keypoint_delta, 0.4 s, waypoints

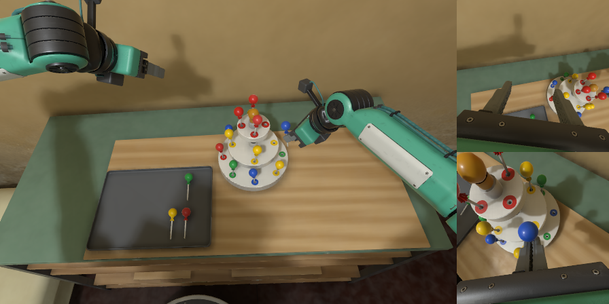R 131 589 432, -44 85 29, 65 8 75, 2. L -208 357 458, 21 76 61, 94 0 -33, 70. Base. Camera 763, -6 83 55, 100 7 0

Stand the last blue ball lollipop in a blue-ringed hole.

R538577570454462504442461501 L500500500500500500500500500 B500500500
